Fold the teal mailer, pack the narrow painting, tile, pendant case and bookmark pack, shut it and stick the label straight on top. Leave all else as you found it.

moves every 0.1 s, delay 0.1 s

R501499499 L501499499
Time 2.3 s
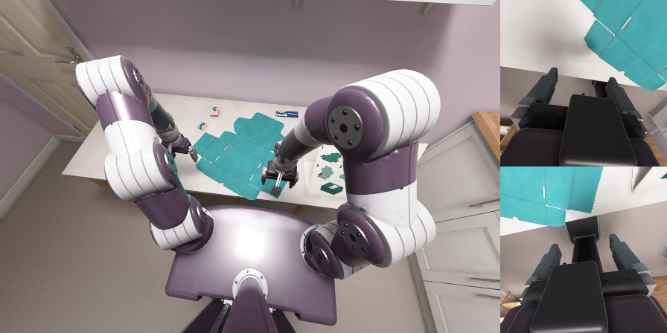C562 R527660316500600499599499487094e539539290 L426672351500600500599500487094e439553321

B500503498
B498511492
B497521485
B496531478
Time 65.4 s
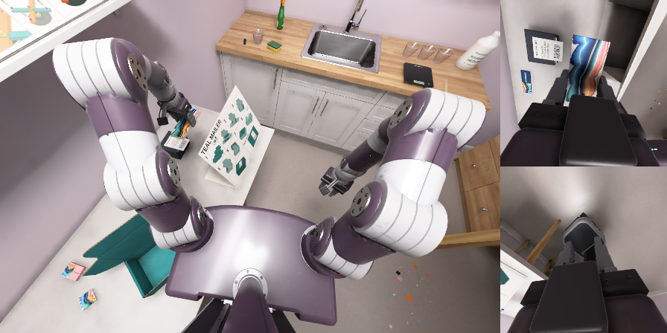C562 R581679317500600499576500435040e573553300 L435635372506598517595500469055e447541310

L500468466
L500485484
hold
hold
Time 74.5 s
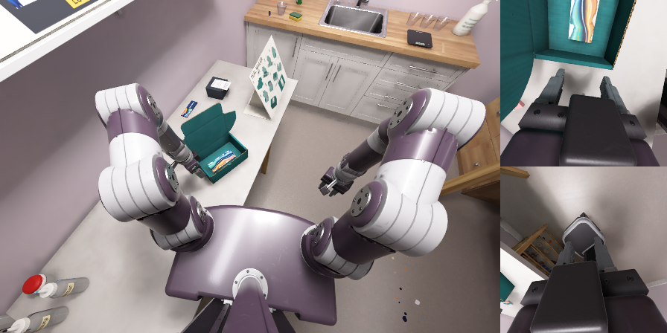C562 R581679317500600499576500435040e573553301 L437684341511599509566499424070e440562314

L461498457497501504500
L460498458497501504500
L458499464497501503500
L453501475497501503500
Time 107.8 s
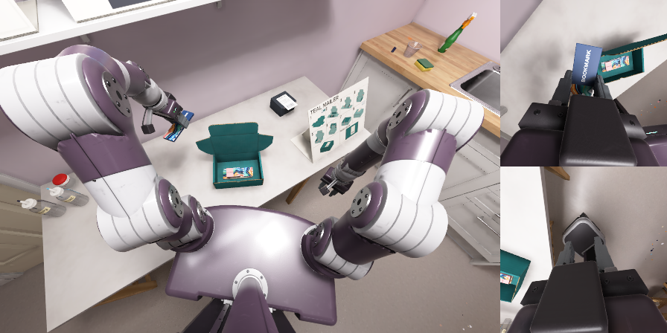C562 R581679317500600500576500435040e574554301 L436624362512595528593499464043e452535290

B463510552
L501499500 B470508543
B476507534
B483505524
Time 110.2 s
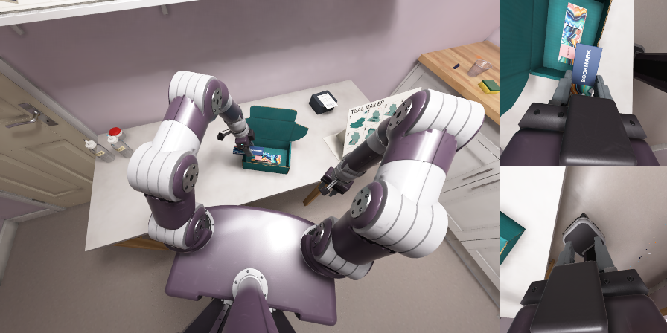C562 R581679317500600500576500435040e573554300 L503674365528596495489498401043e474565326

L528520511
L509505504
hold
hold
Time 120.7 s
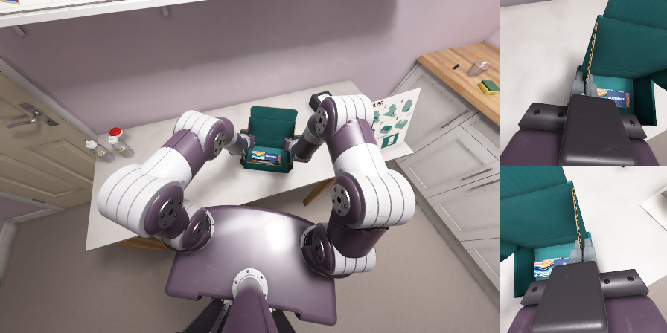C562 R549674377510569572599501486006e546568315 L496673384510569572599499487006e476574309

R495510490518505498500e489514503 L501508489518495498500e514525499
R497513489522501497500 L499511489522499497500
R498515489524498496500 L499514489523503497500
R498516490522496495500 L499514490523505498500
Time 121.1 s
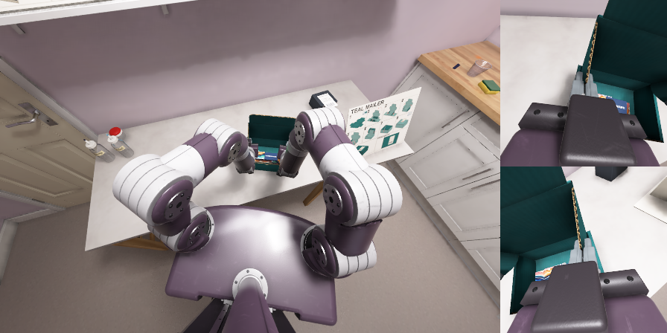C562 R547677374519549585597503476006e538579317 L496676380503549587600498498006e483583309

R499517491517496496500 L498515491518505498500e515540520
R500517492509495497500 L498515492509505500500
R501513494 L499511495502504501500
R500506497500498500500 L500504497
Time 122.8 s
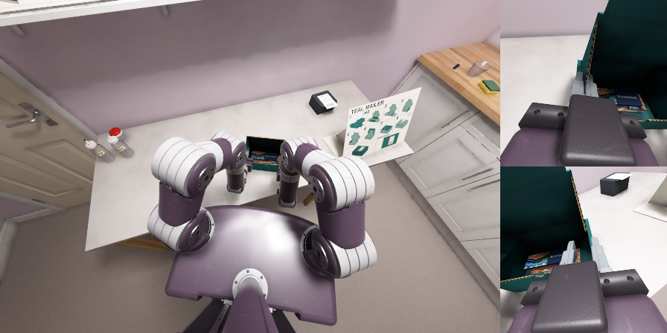C562 R547686358515526595599502484030e534603316 L495684375516525595598504482006e484601317

R544487493494484464500 L500500499
R542473498491488456500
R531462507485490455500
R517457518475487460500
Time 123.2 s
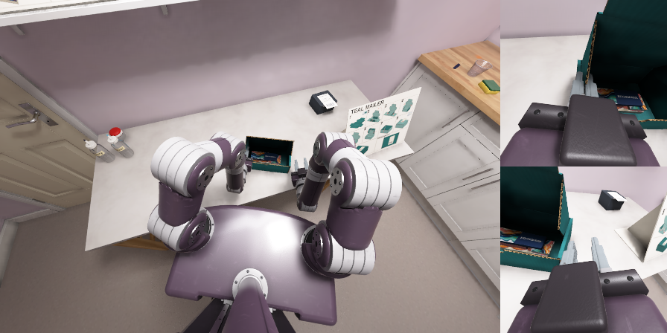C562 R561680355510530595589455505030e557596317 L494684375516526595598505482006e483601317

R509455523468483466500
R505455522465481474500
R504456519464484484500
R503460514465491496500
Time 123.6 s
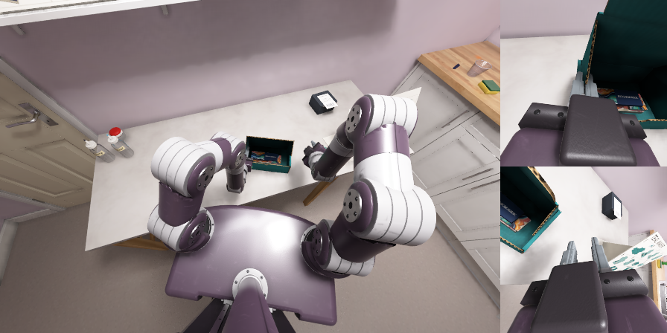C562 R567662364510563577550429550030e559557306 L494684376516526595598505482006e484601317

R496466510467496503500
R486476506470496504500
R471485504475493503500
R456493504483490501500
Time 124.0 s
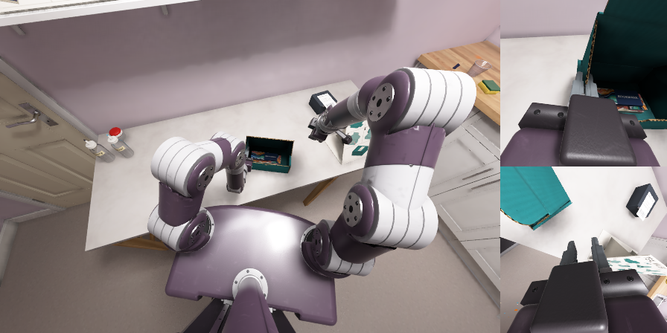C562 R565648369504592539541462583030e557543300 L494684376516526595598505482006e484601317

R447498505490487501500
R444499506496486501500
R446498506499487500500
R451498505500488501500
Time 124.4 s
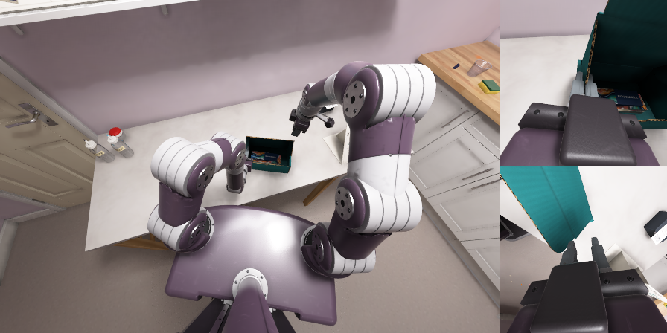C562 R544647371499597523525478594030e549545305 L494684375516526595598505482006e484601317

R463499504500491501500
R482499502
hold
hold
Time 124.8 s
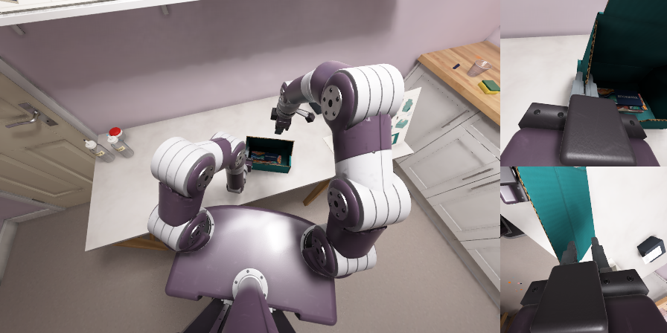C562 R529647373496597522513479597030e542547306 L494684375516526595598504482006e484601317

hold
hold
R499500497499499500532
R498502495497498499500
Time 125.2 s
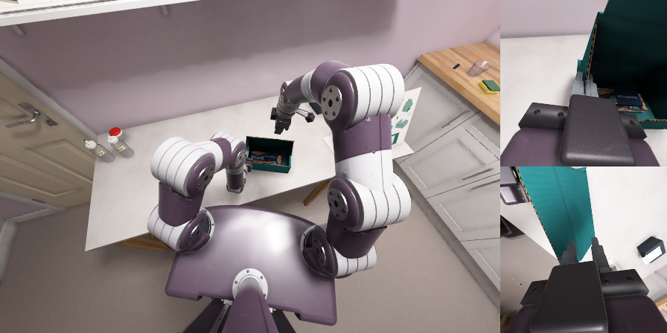C562 R529647373496597522513479597030e542547306 L494684375516526595598504482006e484601317

R498508492495499499500
R498514489494500499500
R498520489493500499500
R499524491492500499500 L500499499
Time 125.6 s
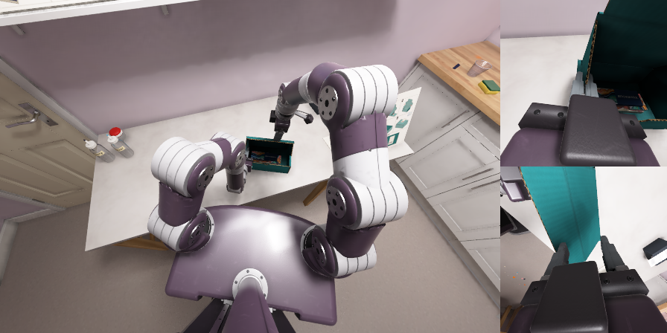C562 R528650370497599515511485598062e541549308 L494685375516526595598505482006e484601317

R499526494494500499500
R499525496496500499500
R500522499
R500519503503500500500
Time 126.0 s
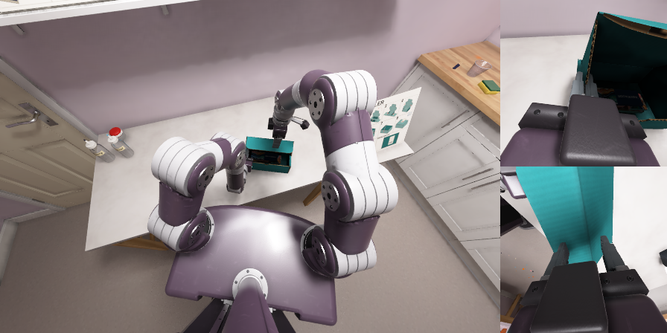C562 R528660367499600504511496599062e540555314 L494685375516526595598504482006e484601317

R501517507505500501500
R501515509505500501500
R502511510505500501500
R501508510505500501500
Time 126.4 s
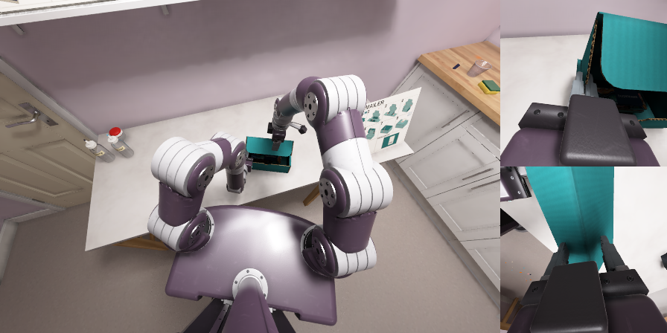C562 R528667370498600508511492599062e540559318 L494685375516526595598504482006e484601317

R501505506504500500500
hold
hold
hold
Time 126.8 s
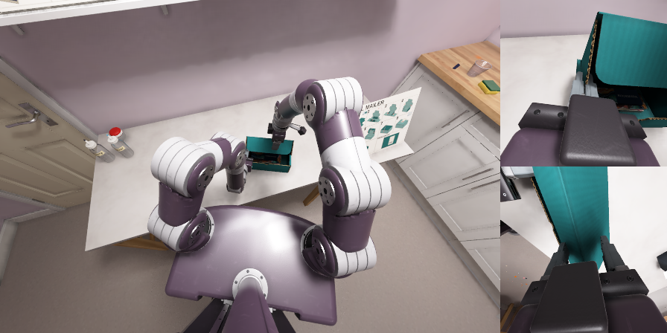C562 R529670372498599512511489599062e540561319 L494685375516526595598504482006e484601317

R500501504508498501462
R500503508514497502500
R501502509516498503500
R500503505514498502497
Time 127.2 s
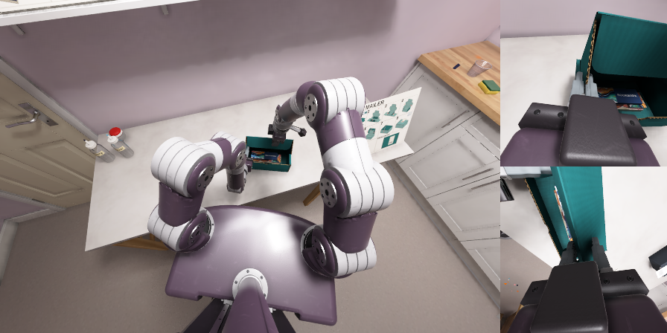C562 R529670374496597522509478597025e540560317 L494685375516526595598504482006e484601317

R500502503509499501500
hold
R500501501
hold
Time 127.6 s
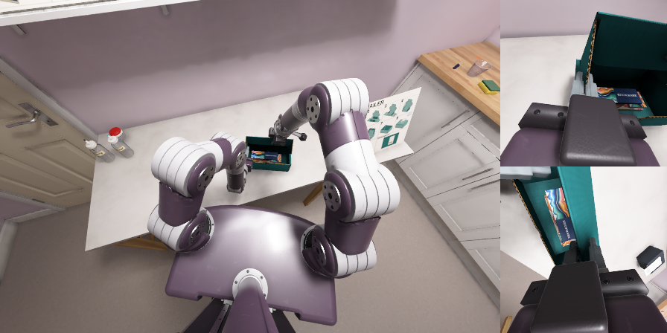C562 R529671376493593535508466593023e541559316 L494684376516526595598504483006e484601317

R500499499 L500499499500500500500
hold
hold
hold
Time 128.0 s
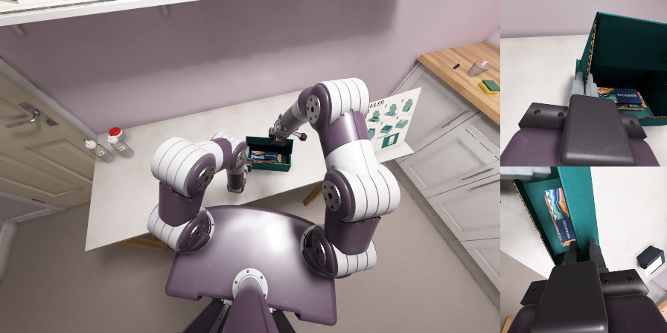C562 R529671375493593535508466594023e541559316 L494684375515526595598505483006e484601317

hold
L500499499500500500514
hold
hold
hold
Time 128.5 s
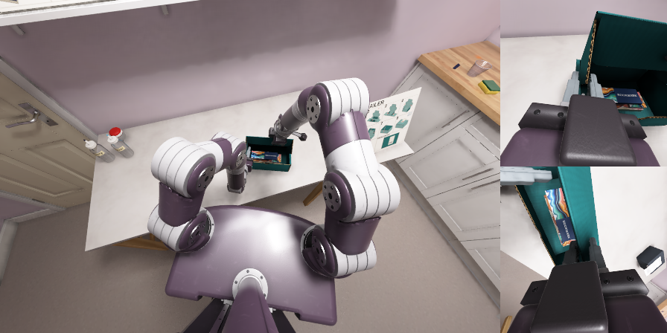C562 R529671376493593535508466594023e541559316 L494684375515526595598505483020e485601317

hold
L499500488e503501499
Re500500501 L498500475e510501497
L498499470
L496499472500501500500
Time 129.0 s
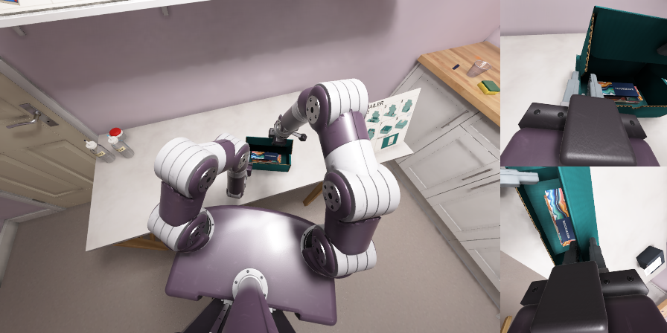C562 R529671376493593535508466593023e541560316 L494685368515526595598505483020e487602316

R500501498502499500500 L483500483497505499500
R500503496505498500500 L466501495492508497500
R498506494508497500500 L455498501491502497500
R498510492511498501500 L450494502491492500500
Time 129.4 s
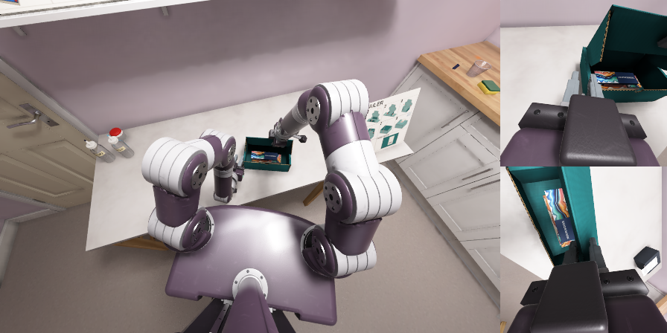C562 R529672375492591540506460592023e540560315 L483685363522533592597500477020e477599318

R499512490514498502500 L451489503491487501500
R500514489515498502500 L454484503492486502500
R500515490515498502500 L456480504492486502500
R500516491516498502500 L457477503491486501500
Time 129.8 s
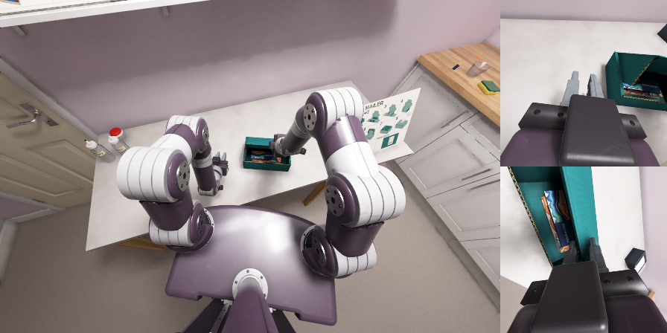C562 R528677371488580558505442581024e540563315 L463680364505545589600499494020e462588321

R500516492515498502500 L457476503491486500500
R500514493514498501500 L459475503491487500500
R500512495512498500500e498517503 L472483501494491500500e489473497
R500510496509499500500e499523503 L490493500
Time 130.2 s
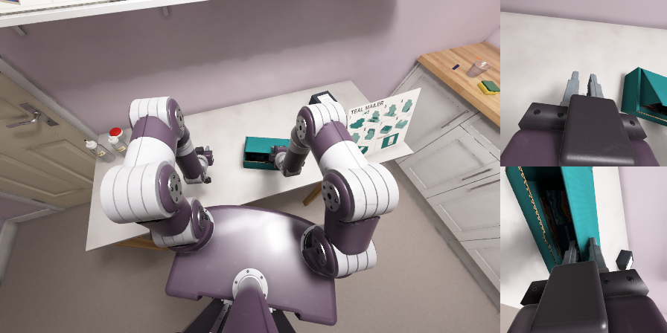C562 R528683369484565574504425566024e540575318 L445670365490556582599499513020e452570316

R501507497506499501500e499515503
hold
L500498499
hold
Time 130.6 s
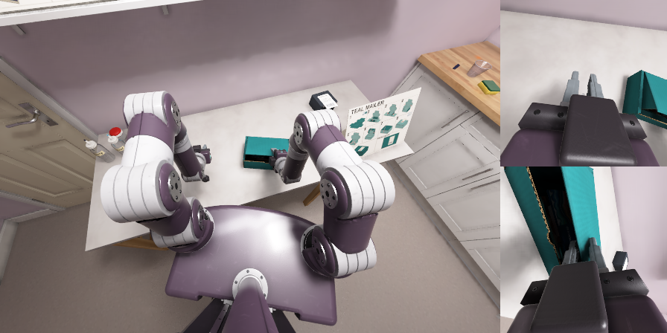C562 R528685368483559579503420560023e539581319 L444669365488557581599499515020e451567316

hold
hold
L501499499
L502499499
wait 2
R499502495481503499528
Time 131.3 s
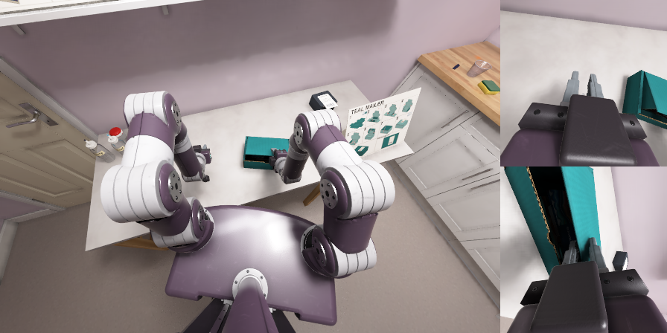C562 R528685368482559579503420560023e539581319 L444669365488557581599499515020e452567316

R497503490462505498500
R498499489461505497500
R500496492467504495500
R500498494470503495500
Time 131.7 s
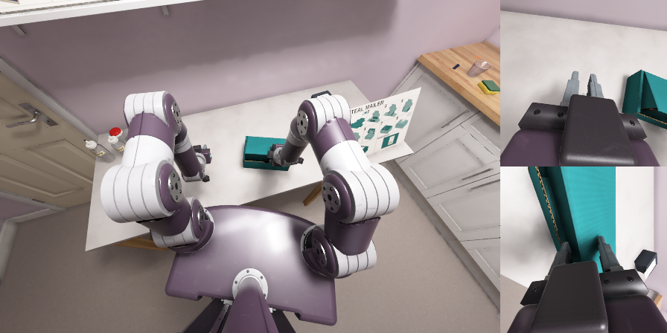C562 R527685365489586549505451587052e539568317 L444669365488557581599499515020e452567316

R500501494471502495500
R500505494474501494500
R500507495477501495500
R500507496482501496500
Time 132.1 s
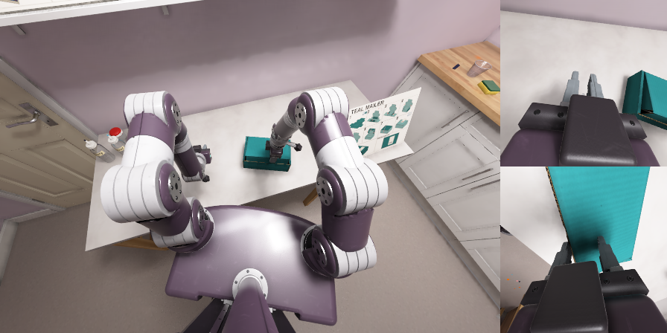C562 R527686363498600509506491599052e537569322 L444669365488557581599499515020e452567316

R501508497487500497500
R501508498492499499500 L501499499
R500508499
R500507499499500500500
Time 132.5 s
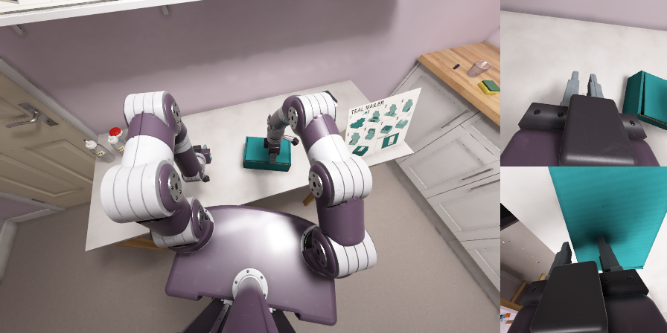C562 R527689362503599488506512599051e536577327 L444669364488557581599499515020e452567316

R500505499
hold
hold
R514492486
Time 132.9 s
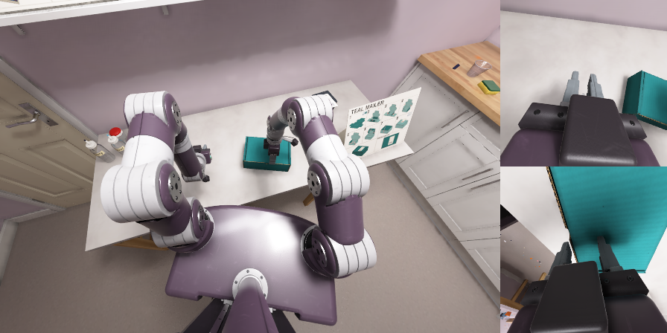C562 R527691362503599487506513599051e536578328 L444669365488557581599499515020e452567316

R528483472500501500500
R536484466501505500500
R540490464501509500500
R542493464502514500500
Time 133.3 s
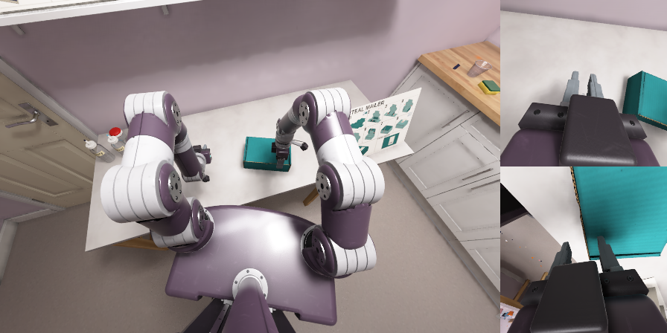C563 R537686352502599488510511599051e542569323 L444669364488557581599499515020e452567316

R543493464503519500500
R542493464503521500500
R542493464503522499500
R543493464503522498500 L500499499
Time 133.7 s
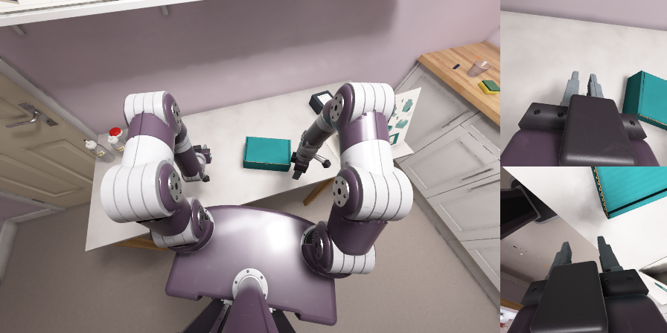C562 R556683337499600493535507593051e555560315 L444669365488557581599499515020e451567316

R543494464503521498500
R542494464503521498500
R539494466503520498500
R525496478502513498500
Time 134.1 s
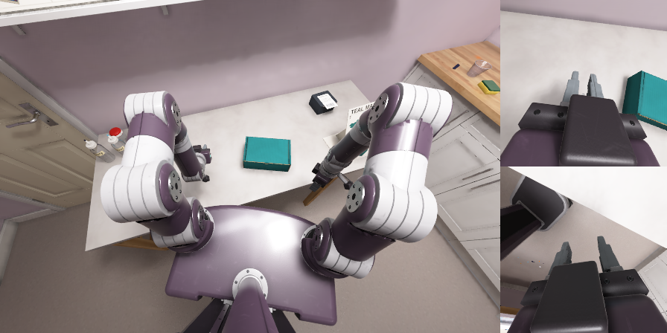C562 R574680323499600499563502577051e569555306 L444669365488557581599499515020e451567316

hold
R501499499
hold
hold
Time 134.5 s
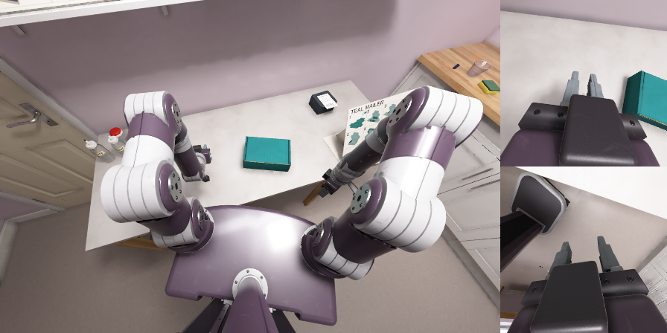C562 R580679317500600500572500570051e573554302 L444669365488557581599499515020e451567316

hold
R501499498
hold
R501499499
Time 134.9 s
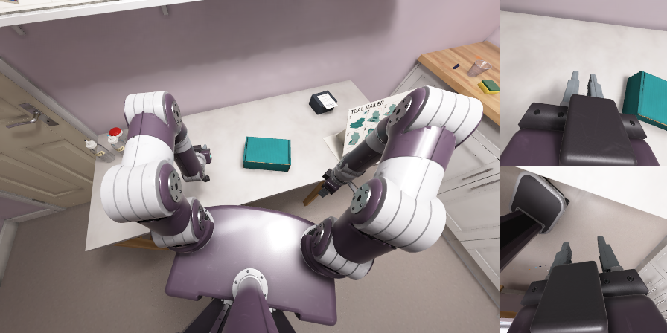C562 R580679317500600500572500570051e573554302 L444669365488557581599499515020e451567316

hold
hold
hold
B501500498
B505499490
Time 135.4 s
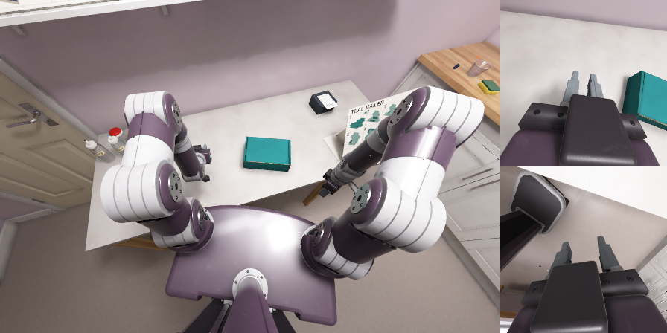C562 R581679317500600500572500570051e573554302 L444669365488557581599499515020e451567316

B510498479
B515497468
B520496458
B525496449
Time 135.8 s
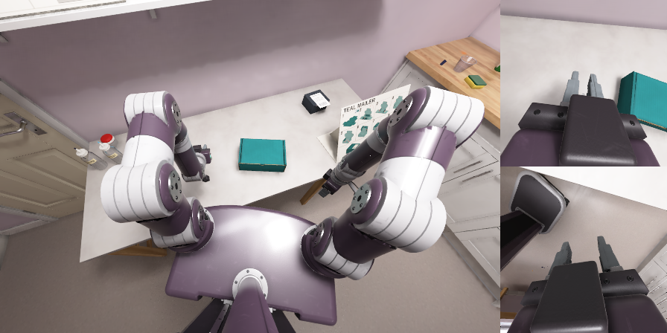C562 R581679318500600501572499570051e574554303 L444668365488557581599499515020e452567317

B529495442
B532493435
B534492429
B535492426
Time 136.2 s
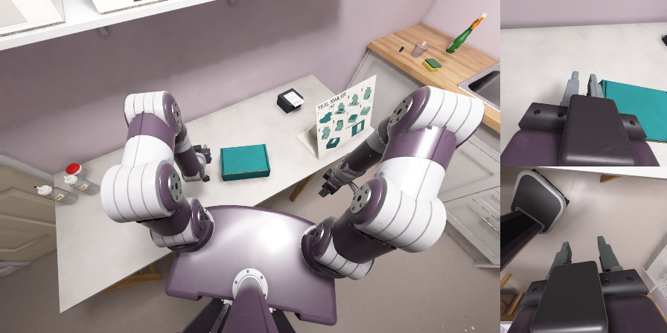C562 R581679317501600500572499570051e574554302 L444669365488557581599499515020e452567316

B536492424
B537492423
B536492424
R500499499 B534493428
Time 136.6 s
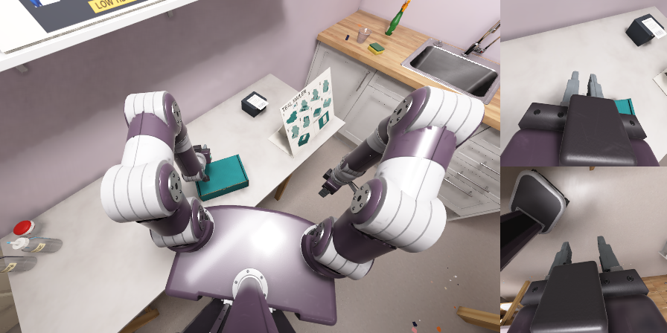C562 R581679317500600500572499570051e574554302 L444669365488557581599499515020e452567316

B533493432
B530494437
B526495445
B523495453
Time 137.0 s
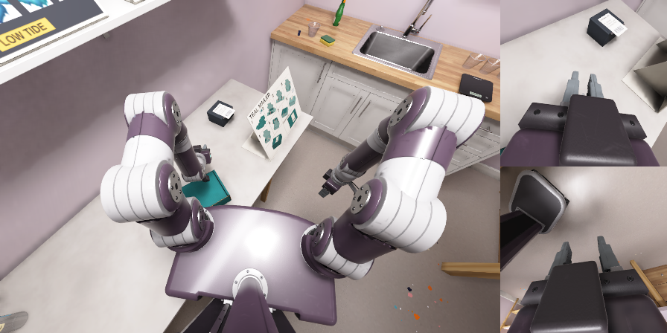C563 R581679317500600500572500570051e573553301 L444669364488557581599500515020e451567315

B518496462
B513498473
L499499498500500500500 B508499484
B503500494
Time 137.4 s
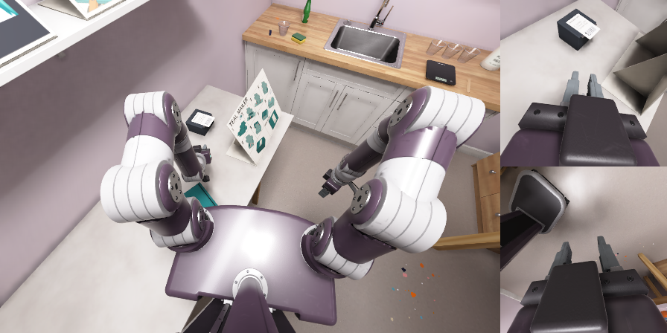C563 R580679317500600500572500570051e573553301 L444669364488557581599500515020e451567315

hold
hold
hold
hold
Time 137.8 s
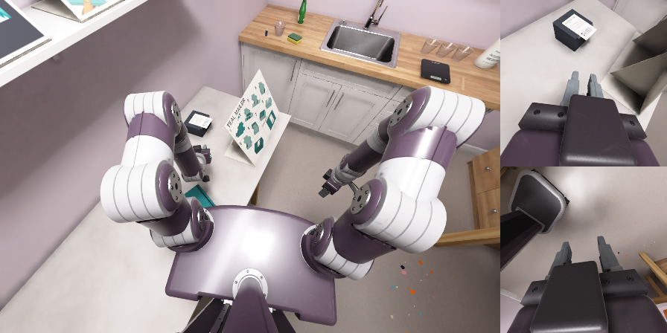C562 R581679317500600500572499570051e574553302 L444669365488557581599500515020e452567316

L495503511501505513515
L490507521502509527500
L489509524503510531500
L489508524503511531500
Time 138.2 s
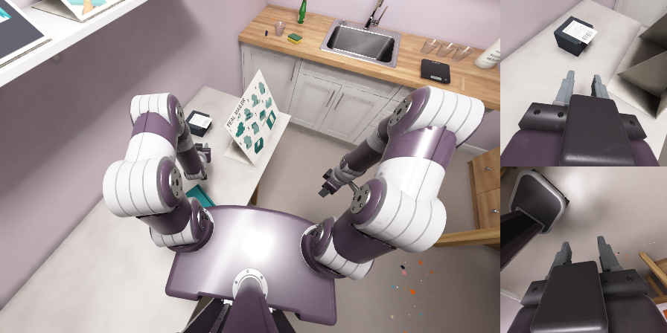C562 R581679317500600500572500570051e573553302 L442670370483553583598519508035e452571319

L489507523503511531500
L489507523503510531500
L490507523503510531500
L491507523503511531500
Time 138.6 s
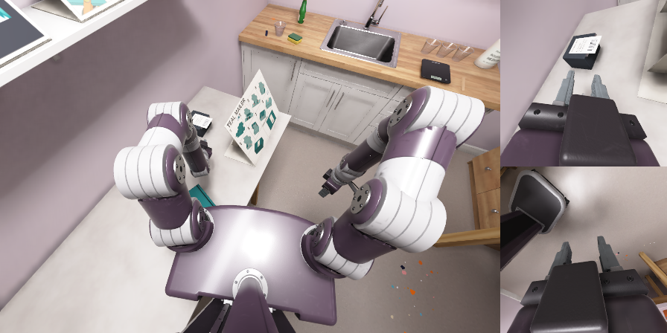C562 R581679317500600500572499570051e573553302 L437674381475540588578562494035e452583325

L490507523503511531500
L491506522503510529500
L495503512502506518500
L498500502
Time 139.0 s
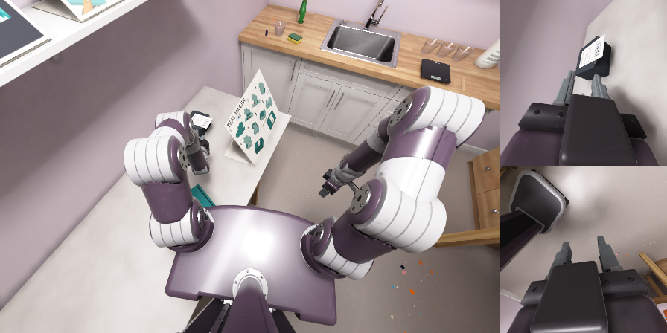C562 R581679317500600500572499570051e573553302 L433678392475525594540591486035e449595330

L500499499500500501500
hold
L500499499
hold
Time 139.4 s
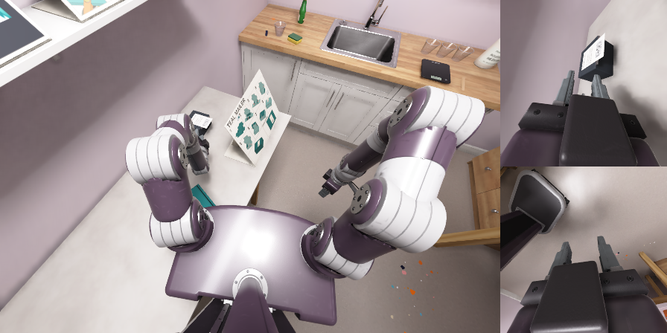C562 R581679317500600500572500570051e573553302 L432678393475523594535593486035e449596330

hold
L499499499
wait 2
L506513514502496509500
L511527529504493517500
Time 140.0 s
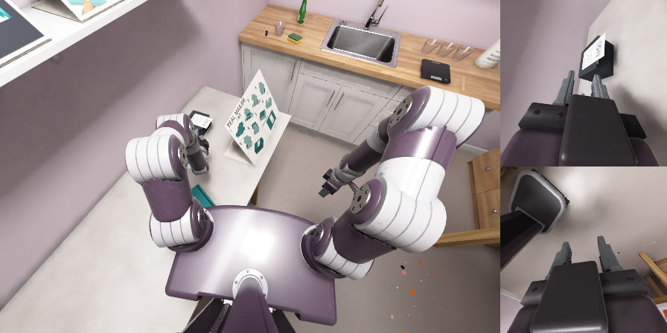C562 R581679317500600500572500570051e573553302 L432678393475524594535593486035e448596330

L512529530504491517500
L509525526504491513500
L506515524503495508500
L503506524501498504500
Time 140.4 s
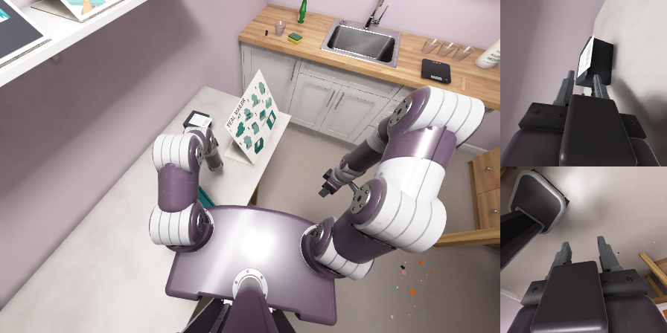C563 R581679317500600500572500570051e573553301 L436690406460510591514599495035e459618335

L501501523
L500499521
L500499512
L500499503
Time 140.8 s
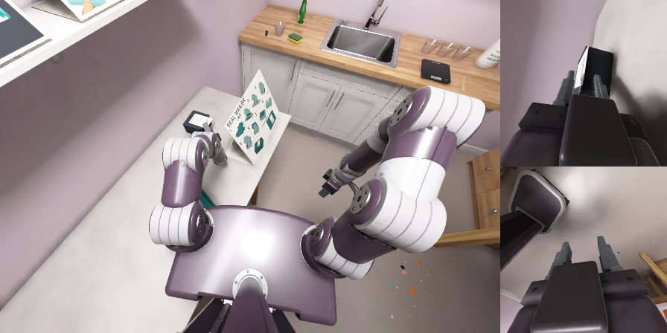C562 R581679317500600500572499570051e573553302 L437692417458508590510599496035e461624338

hold
hold
L500499499500500500465
hold
